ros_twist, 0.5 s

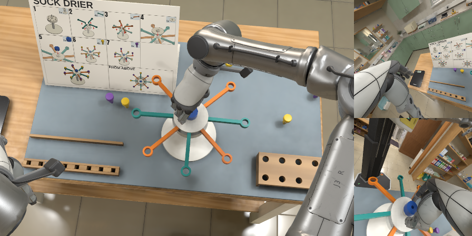R 520 -438 207, 1 1 -100, -18 98 1, 27, tips 14 21 134, 16 81 135, 7 47 80, -11 44 71. L 560 -50 483, 0 0 -100, -100 0 0, 104, tips 9 10 133, 25 -112 135, 6 -113 135, -11 -113 131. Base. Camera 258 -165 1165, 27 -23 -94, -64 -77 1

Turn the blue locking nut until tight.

right_twist: {linear: {x: -0.002, y: -0.003, z: -0.001}, angular: {x: 0.01, y: -0.01, z: 2.01}}
right_gripper: {position: 0.027}
right_thumb: {thumb_x: 0.000, thumb_y: 0.000, thumb_z: 0.000}
right_index: {index_x: 0.000, index_y: 0.000, index_z: 0.000}
right_middle: {middle_x: 0.000, middle_y: 0.000, middle_z: 0.000}
right_ring: {ring_x: 0.000, ring_y: 0.000, ring_z: 0.000}
left_twist: {linear: {x: 0.000, y: 0.000, z: 0.000}, angular: {x: 0.00, y: 0.00, z: 0.00}}
left_gripper: {position: 0.104}
left_thumb: {thumb_x: 0.000, thumb_y: 0.000, thumb_z: 0.000}
left_index: {index_x: 0.000, index_y: 0.000, index_z: 0.000}
left_middle: {middle_x: 0.000, middle_y: 0.000, middle_z: 0.000}
left_ring: {ring_x: 0.000, ring_y: 0.000, ring_z: 0.000}
cmd_vel: {linear: {x: 0.000, y: 0.000}, angular: {z: 0.000}}
